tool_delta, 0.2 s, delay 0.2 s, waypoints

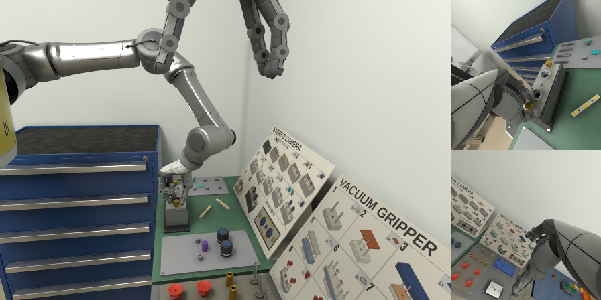R -9 11 341, 0 100 0, 98 0 19, 104, tips 9 -10 133, 25 112 135, 7 113 135, -11 113 131. L -129 417 751, 0 100 1, 89 0 -46, 21, tips 15 -32 134, 26 -69 136, 7 -69 136, -11 -43 71. Base. Camera 509, 1 32 95, 100 -4 0

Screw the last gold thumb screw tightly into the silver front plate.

R500499500500500500500 L500499501500499449499t500500499i500500500m499500499r500500501 B500500500
